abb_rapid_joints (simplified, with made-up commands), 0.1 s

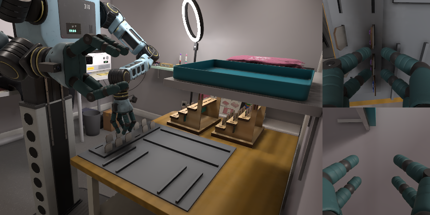R joints 53 96 -80 119 -64 -30 147, 552 -391 403, 99 14 -1, 1 0 100, 48, tips 18 -32 131, 19 32 131, -19 32 131, -19 -32 131. L joints 47 22 -94 106 -141 83 78, 313 7 77, 10 -1 -99, 98 -19 10, 13, tips 19 14 131, 19 -15 131, -19 -15 131, -19 14 131. Torso joints 807. Base. Camera 785 -735 470, -36 88 -31, 92 40 5
T_ROB_R: MoveAbsJ [53.4,95.8,-80.4,118.6,-63.6,-30.0,147.4], v10, fine, tool0;
T_ROB_R: g_MoveTo 47.8;
T_ROB_R: Set_thumb [18.5,-32.1,131.2];
T_ROB_R: Set_index [18.6,32.0,131.0];
T_ROB_R: Set_middle [-18.6,32.0,130.7];
T_ROB_R: Set_ring [-18.6,-31.5,130.9];
T_ROB_L: MoveAbsJ [46.6,21.5,-93.9,106.0,-140.7,82.7,78.4], v10, fine, tool0;
T_ROB_L: g_MoveTo 12.5;
T_ROB_L: Set_thumb [18.7,13.9,130.6];
T_ROB_L: Set_index [18.6,-14.8,131.4];
T_ROB_L: Set_middle [-18.6,-14.5,131.1];
T_ROB_L: Set_ring [-18.6,14.4,131.0];
Set_torso [806.9];
Set_base [0.0,0.0,0.0];

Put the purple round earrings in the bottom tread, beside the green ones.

T_ROB_R: MoveAbsJ [53.5,95.8,-80.4,118.7,-63.5,-30.0,147.2], v10, fine, tool0;
T_ROB_R: g_MoveTo 48.0;
T_ROB_R: Set_thumb [18.5,-32.3,131.3];
T_ROB_R: Set_index [18.6,31.9,131.0];
T_ROB_R: Set_middle [-18.6,32.7,130.7];
T_ROB_R: Set_ring [-18.6,-31.6,131.0];
T_ROB_L: MoveAbsJ [44.5,16.3,-95.4,101.4,-143.9,81.5,80.8], v300, fine, tool0;
T_ROB_L: g_MoveTo 12.1;
T_ROB_L: Set_thumb [18.7,13.5,130.6];
T_ROB_L: Set_index [18.6,-14.7,131.4];
T_ROB_L: Set_middle [-18.6,-14.6,131.1];
T_ROB_L: Set_ring [-18.6,14.5,131.0];
Set_base [0.1,-0.1,0.0];
